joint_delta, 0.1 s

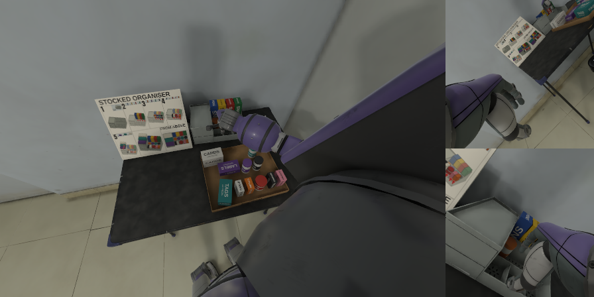R joints 24 37 -26 91 0 -59 60, 508 -337 863, 17 -9 -98, 88 -44 19, 35, tips 15 13 124, 15 82 126, 6 43 71, -10 40 62. L joints -32 20 52 104 90 -68 -86, 176 455 881, 27 3 -96, -81 54 -21, 40, tips 15 -19 124, 24 -74 125, 6 -75 125, -10 -40 66. Torso joints 531. Base. Head -35 55. Camera 73 -41 1416, 47 -33 -82, -57 -82 0

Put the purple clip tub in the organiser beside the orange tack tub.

R411546529614521454520501t500500500i500500500m500500502r500500503 L500500500500500500500499t500500500i500500500m500500500r500500500 B500500500
